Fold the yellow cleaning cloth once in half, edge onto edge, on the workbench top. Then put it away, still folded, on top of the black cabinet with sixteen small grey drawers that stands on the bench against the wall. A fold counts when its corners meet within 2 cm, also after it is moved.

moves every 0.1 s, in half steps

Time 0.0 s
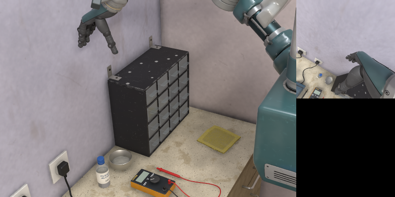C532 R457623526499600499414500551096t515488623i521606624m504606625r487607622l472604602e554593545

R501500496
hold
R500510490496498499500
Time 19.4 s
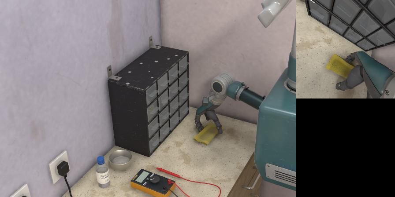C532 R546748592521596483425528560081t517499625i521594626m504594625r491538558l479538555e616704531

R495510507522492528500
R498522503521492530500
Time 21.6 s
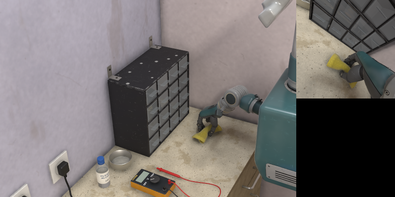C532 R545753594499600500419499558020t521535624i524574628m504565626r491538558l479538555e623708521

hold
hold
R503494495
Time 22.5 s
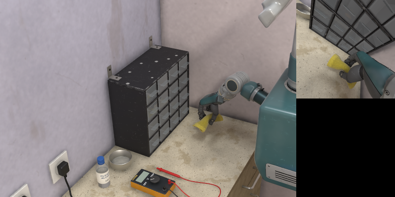C532 R545737593500600500418500557017t521535625i523570628m504563625r491538558l479538555e625705526

R500440497
R500466497
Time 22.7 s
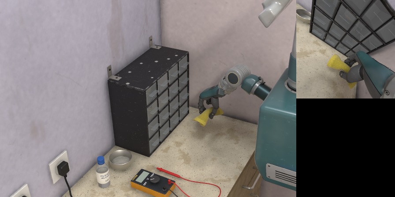C532 R545730593500600500417500556017t521535625i523570628m504563625r491538558l479538555e625704528

hold
hold
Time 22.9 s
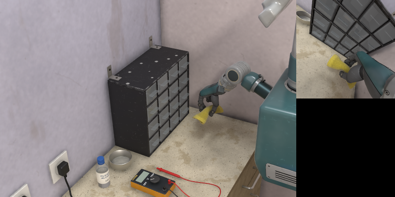C532 R545728593500600500417500556017t521535625i523570628m504563625r491538558l479538555e625703529

hold
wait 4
R498474496500498500500
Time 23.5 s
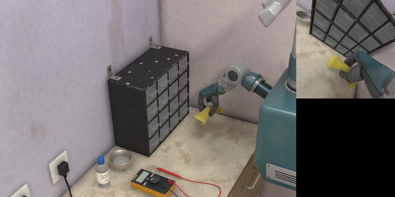C532 R545729593500600500417500556017t521535625i523570628m504563625r491538558l479538555e625703529

R493444495
R487410498
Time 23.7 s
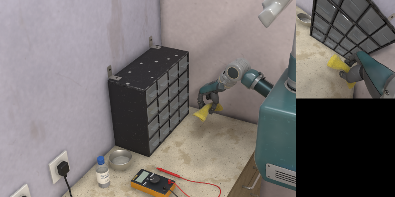C532 R545724593500600500417500556017t521535625i523570628m504563625r491538558l479538555e625702531

R485394497500498500500
R483382496
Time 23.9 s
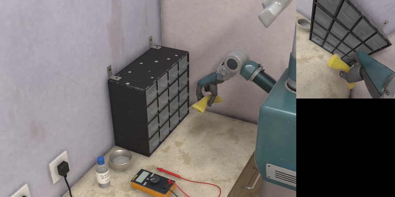C532 R543714593500600500417500555017t521535625i523570628m504563625r491538558l479538555e623699535

R483382496500498500500
R482382494500498500500
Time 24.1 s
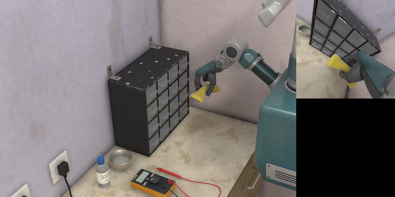C532 R541702593500600500416500555017t521535625i523570628m504563625r491538558l479538555e621695541

R482384494e464452558
R483384496500498500500e459448557
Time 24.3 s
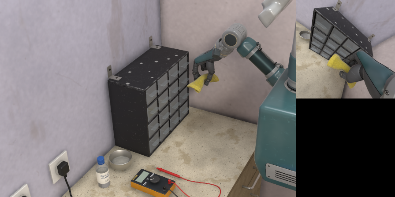C532 R540690593500600500416500554017t521535625i523570628m504563625r491538558l479538555e618690547

R480384498500496500500
R467388501
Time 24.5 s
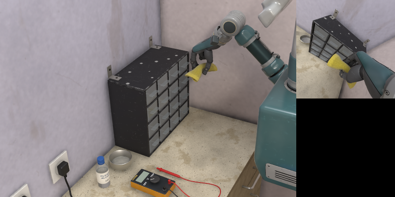C532 R538681593500600500416500554017t521535625i523570628m504563625r491538558l479538555e613684553

R453396508e460412560
R430420519e447418550
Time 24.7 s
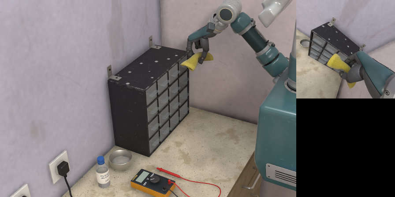C532 R533668594501600500415501553017t521535625i523570628m504563625r491538558l479538555e609676559

R412444530
R396472536499498502500
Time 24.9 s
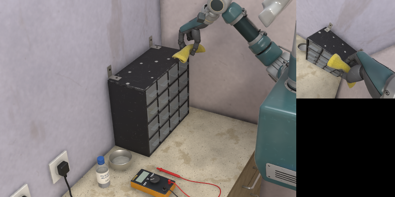C532 R525662597501600500415501553017t521535625i523570628m504563625r491538558l479538555e602669563

R390490537
R390508537
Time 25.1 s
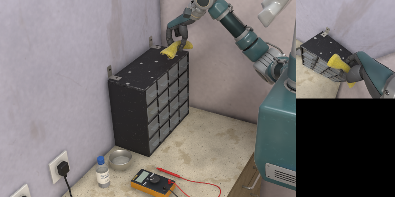C532 R514661601501600499415502552017t521535625i523570628m504563625r491538558l479538555e591666565

R397520537
R414536532503500502500
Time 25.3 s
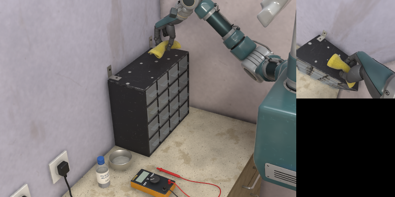C532 R504662605501600498415502552017t521535625i523570628m504563625r491538558l479538555e582664564

R435548522
R462554512
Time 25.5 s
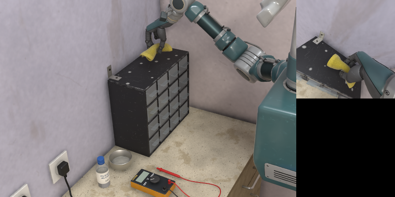C532 R497667608501600499415501552017t521535625i523570628m504563625r491538558l479538555e577664563

R482552504
R496546499
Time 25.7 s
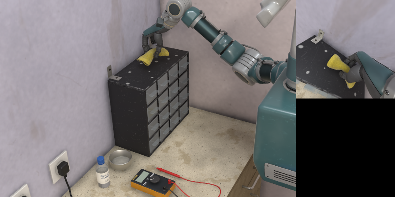C532 R494672609500600499415501552017t521535625i523570628m504563625r491538558l479538555e576666562

R498538496
R499528494
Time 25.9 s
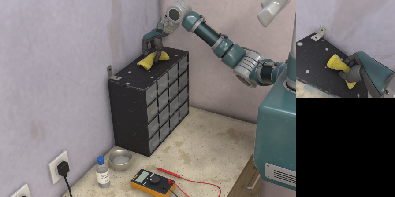C532 R494676610500600500415500552017t521535625i523570628m504563625r491538558l479538555e577668561

R501522496
R502512497
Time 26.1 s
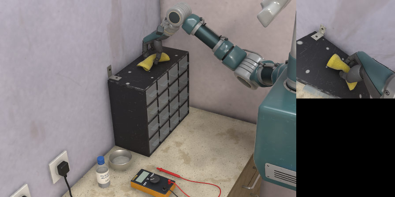C532 R494678609499600500415499552016t521535625i523569628m504563625r491538558l479538555e578669561

hold
hold
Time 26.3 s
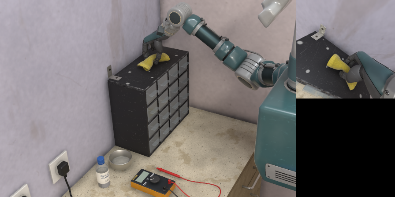C532 R494678609499600500415499552017t521535625i523570628m504563625r491538558l479538555e578669561

R500508497
R501506496
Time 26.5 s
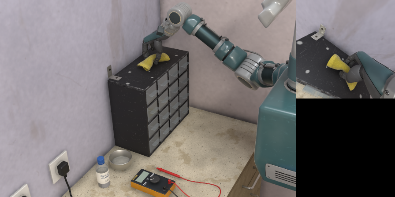C532 R494678609499600500415499552016t521535625i523569628m504563625r491538558l479538555e578669561

hold
hold
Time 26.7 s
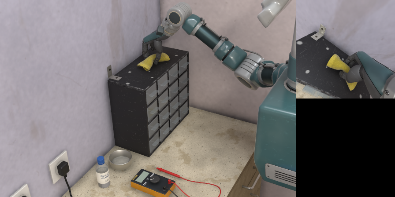C532 R494678609499600500415499552016t521535625i523569628m504563625r491538558l479538555e578669561

R502506497t499483500i501513501m501509500
Rt498475501i501516501
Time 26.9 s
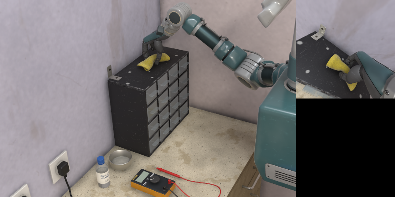C532 R494678609499600500415499552028t520527625i523571628m504568625r491538558l479538555e578669561

Rt498474500m501510500
Rt498482499i500516499m500511500
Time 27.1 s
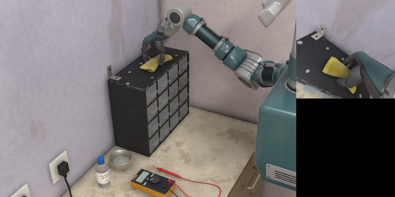C532 R494678609499600500415499552052t519510625i524580629m505574625r491538558l479538555e578669561

Ri499513498m500511500
Ri499511498m500511500
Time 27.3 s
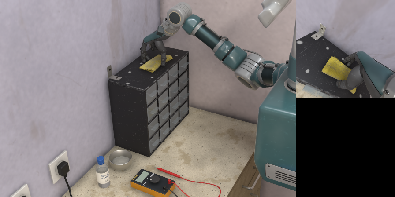C532 R494678610499600500415499552065t518505624i523588628m504581625r491538558l479538555e578669561

R501504496i500510498m500510500
Ri501505499
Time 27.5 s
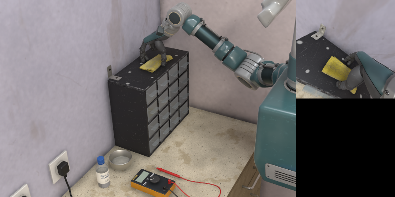C532 R494678609499600500415499552071t518504624i523594626m504586625r491538558l479538555e578669561

Ri502498501m499507500
Ri501493502m499509500
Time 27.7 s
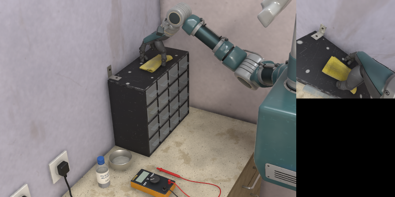C532 R494678609499600500415499552073t518504624i524593627m504589625r491538558l479538555e578669561

Ri500492502m499510500
Ri499487501
